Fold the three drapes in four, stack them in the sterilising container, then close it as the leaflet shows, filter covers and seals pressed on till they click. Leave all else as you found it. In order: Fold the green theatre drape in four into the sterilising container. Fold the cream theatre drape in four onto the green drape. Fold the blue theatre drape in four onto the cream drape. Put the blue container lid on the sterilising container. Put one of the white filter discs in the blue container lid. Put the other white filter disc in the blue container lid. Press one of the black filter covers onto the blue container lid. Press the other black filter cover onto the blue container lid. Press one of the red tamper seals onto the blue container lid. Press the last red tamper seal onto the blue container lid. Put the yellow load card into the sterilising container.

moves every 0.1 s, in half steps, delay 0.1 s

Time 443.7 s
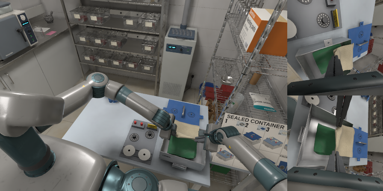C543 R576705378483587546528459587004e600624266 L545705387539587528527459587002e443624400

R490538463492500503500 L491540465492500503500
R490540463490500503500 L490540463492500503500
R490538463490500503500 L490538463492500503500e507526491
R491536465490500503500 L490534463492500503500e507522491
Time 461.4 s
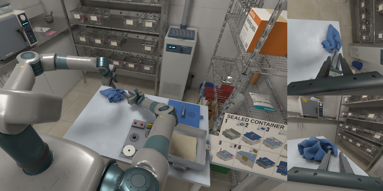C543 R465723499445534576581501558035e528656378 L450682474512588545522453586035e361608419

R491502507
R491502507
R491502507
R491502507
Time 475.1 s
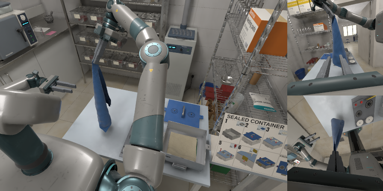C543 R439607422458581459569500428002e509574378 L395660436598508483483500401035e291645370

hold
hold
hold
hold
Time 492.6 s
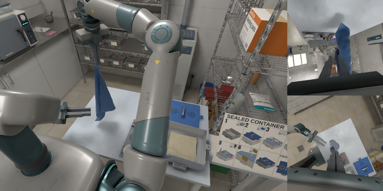C543 R442608423492599510576500565002e514553363 L423681409595519524475500597024e310701332

L561508504502496498500
L555508507
L553506509
L551508511
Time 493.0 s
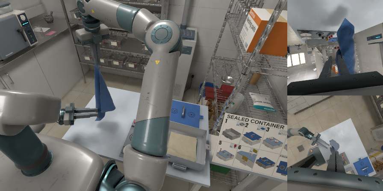C543 R442608423492599510576500565002e513553363 L433683410595517526473500596024e317706335

L551506511e551526527
L549506511e551526525
L535504507
L520502502
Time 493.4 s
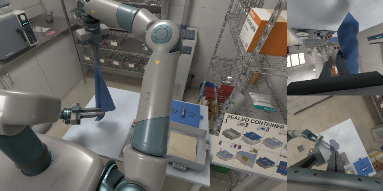C543 R442608423492599510576500565002e513553363 L441684412595517526473500596024e325710339

hold
hold
hold
hold
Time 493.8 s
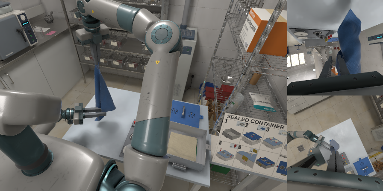C543 R442608423492599510576500565002e513553363 L443685413595517526473500596024e327712340

hold
L502498498500500500493
hold
L502498498500500500493
hold
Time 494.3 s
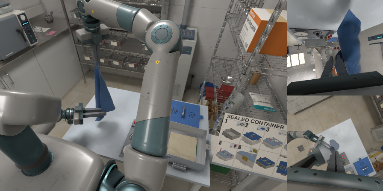C543 R442608423492599510576500565002e513553363 L443685413595517526473500596010e327712340

L502498498500500500497
hold
L502498498500500500497
hold
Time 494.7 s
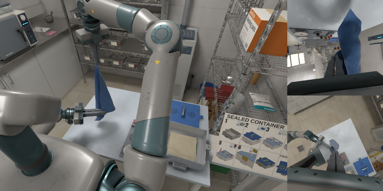C543 R442608423492599510576500565002e513553363 L443685413595517526473500596002e327712340

hold
hold
hold
L502498496500500500504
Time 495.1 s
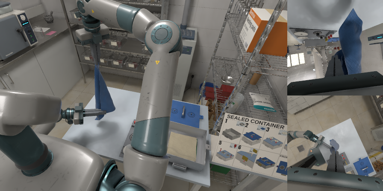C543 R442608423492599510576500565002e513553363 L443685413595517526473500596002e327712340

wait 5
L500498498
hold
hold
hold
hold
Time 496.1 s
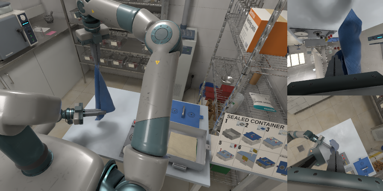C543 R442608423492599510576500565002e513553363 L443685413595517526473500596002e327712340

R508500501498506500500 L504492496495498513500
R513502507496512498500 L505486493492494525500
R517504510496518496500 L507478491487492535500
R517506512494520497500 L505476493486490540500
R517506512493522495500 L503476494486490540500
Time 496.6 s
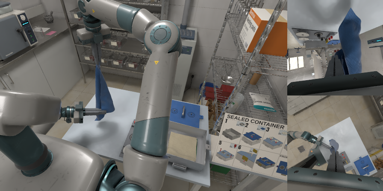C543 R443608424493599509579500561002e513554364 L444683412592527527471501596002e328710346

R517506514493522495500 L503476494486490540500
R517506514493522495500 L503476492486490540500
R517506514494520497500 L503474492486488540500
R517506512494520497500 L501472490486490542500e569438630
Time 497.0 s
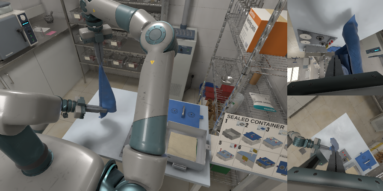C543 R445609426496600506585500552002e510554365 L444680412584546529467502594002e333704364

R517506512494520497500 L501472490486490542500e575430629
R517504512496520496500 L501472490486490542500e569412630
R517506512496522496500 L501472488484488540500e559394627
R517510514496522496500 L502472484482486538500e556384619
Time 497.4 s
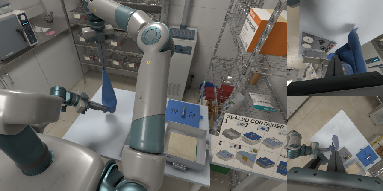C543 R448611429499600502591500541002e507556366 L445676410568567529460501592002e344694385

R518518516498522498500 L504470478477482536500e563380608
R518522518500520498500 L505470473475478537500e570380598
R520524518500520500500 L505470471475476535500e570382584
R520524518500522500500 L507470469475474535500e566376576
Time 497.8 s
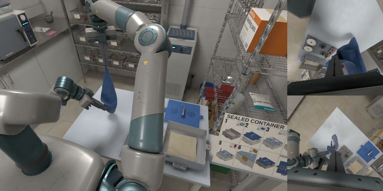C543 R450613433500600500595500530002e506557368 L445672408550583525452502588002e353675403

R518524518500522500500 L507468467473474535500e559372567
R518524518502522500500 L505466467473474535500e552368557
R518524518502520500500 L505466465473474535500e547370548
R518524518502520500500 L505466465473474533500e548378536
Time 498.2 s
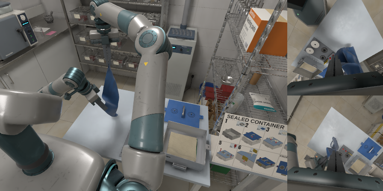C543 R453617436500600500598500519002e506560369 L446667403530593519439504579002e364655415

R518524518500522500500 L507466465475474533500e549388527
R518524520500522500500 L507464465475474533500e552396519
R518524520500522500500 L506462463475474533500e546404516
R518530520500522500500 L502454458482470522500e525394510
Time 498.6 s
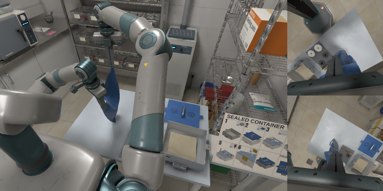C543 R455621439500600500600499509002e506562371 L447663399513599509429503571002e372636420

R520538518500522500500 L497446448489466513500e506380503
R520542518502524500500 L490438443496464504500e486370497
R518544518502524500500 L488436439498462500500e477360488
R518542520502524500500 L488436439498460500500e474356480
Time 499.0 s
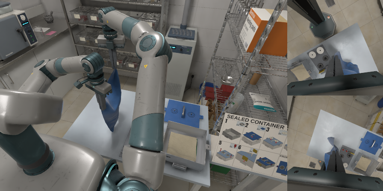C543 R459627443500600500600500495002e507565373 L447654391500600501417499556002e375617421

R520544520500524500500 L490436439498460500500e471354473
R520546522500524500500 L490436439498460500500e475362466
R520544520500522500500 L490438443498462500500
R513530513502516500500 L494454456498472500500
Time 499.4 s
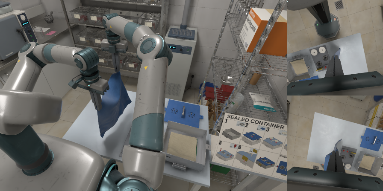C543 R461635447500600500598500482002e507569375 L445644382500600501407500537002e371593417

R509516505
L499490488
hold
hold
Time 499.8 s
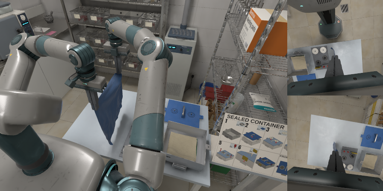C543 R463639449500600500597500475002e508571376 L444639377500600500403500525002e370584414

hold
hold
hold
R500498498 L499498494
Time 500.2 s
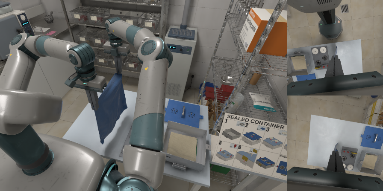C543 R463639449500600500597500475002e508571376 L444639377500600500403500525002e370584414

hold
R500498498
hold
hold
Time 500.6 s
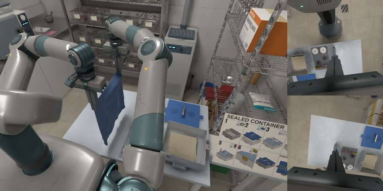C543 R463639449500600500597500475002e508571376 L444639377500600500403500525002e370584414

hold
hold
hold
hold
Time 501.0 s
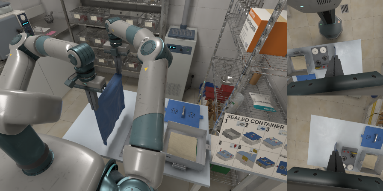C543 R463639449500600500597500475002e508571376 L444639377500600500403500525002e370584414

hold
hold
hold
hold
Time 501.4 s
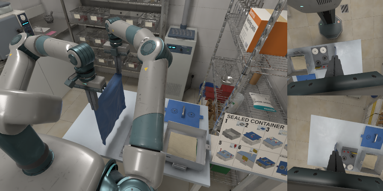C543 R463639449500600500597500475002e508571376 L444639377500600500403500525002e370584414

hold
hold
hold
hold
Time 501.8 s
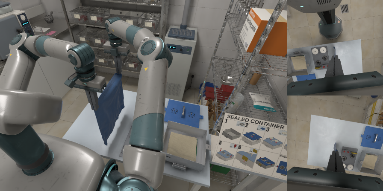C543 R463639449500600500597500475002e508571376 L444639377500600500403500525002e370584414

hold
hold
hold
hold
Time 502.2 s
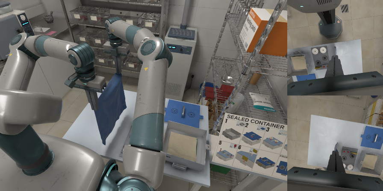C543 R463639449500600500597500475002e508571376 L444639377500600500403500525002e370584414

hold
hold
hold
hold
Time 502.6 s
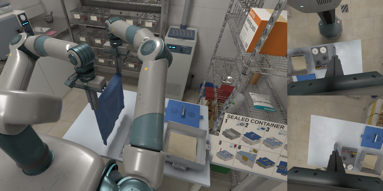C543 R463639449500600500597500475002e508571376 L444639377500600500403500525002e370584414

hold
hold
hold
hold
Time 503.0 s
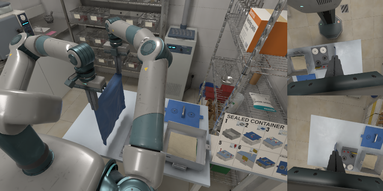C543 R463639449500600500597500475002e508571376 L444639377500600500403500525002e370584414

hold
hold
hold
hold
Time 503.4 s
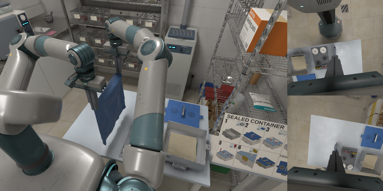C543 R463639449500600500597500475002e508571376 L444639377500600500403500525002e370584414

hold
hold
hold
R498512498500500504500 L498512498502500502500
R494526499501500506500 L496528498503500506500
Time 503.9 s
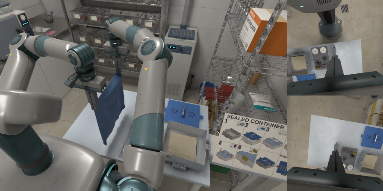C543 R463639449500600500597500475002e508571376 L444639377500600500403500525002e370584414

R492540501503500510500 L494540499503500508500
R490544501503500510500 L492544501503498510500
R490546501503502512500 L492544499503498510500
R488544499503502512500 L490544499503498510500
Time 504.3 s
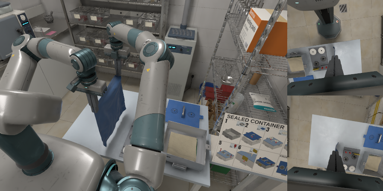C543 R462644450497600501597503476002e510573377 L443644377496600501403496525002e372586415

R482540502503500512500 L482542500503500510500
R474538503503500512500 L474538503503500510500
R469536507503500510500 L468536505503500512500
R465536507503500510500 L465534507503500512500
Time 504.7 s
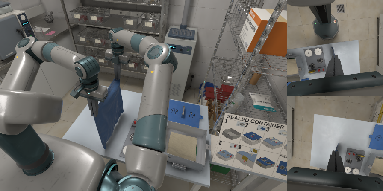C543 R459651450490600502596510475002e514577378 L440651378491600502404491525002e373589416

R465536507503500510500 L462534506503500512500
R463534508505500512500 L462534506503500510500
R459530508505500512500 L459530508503500510500
R455526508505500512500 L455526508503500510500
